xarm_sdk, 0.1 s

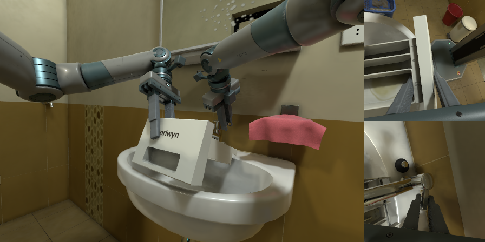R 849 158 237, 64 7 -77, 73 -36 58, 17. L 554 211 220, -34 -40 -85, -94 8 34, 45. Camera 235 -76 299, 81 58 -9, 59 -81 4
right.set_servo_cartesian([849.0, 157.6, 236.7, 143.1, -16.6, 75.7])
right.set_gripper_position(112)
left.set_servo_cartesian([553.9, 210.7, 220.4, 158.2, -23.5, -85.5])
left.set_gripper_position(301)

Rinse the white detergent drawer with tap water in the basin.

right.set_servo_cartesian([840.6, 162.7, 237.4, 143.0, -16.1, 65.7])
right.set_gripper_position(1)
left.set_servo_cartesian([554.3, 210.9, 221.3, 158.4, -23.8, -85.6])
left.set_gripper_position(237)
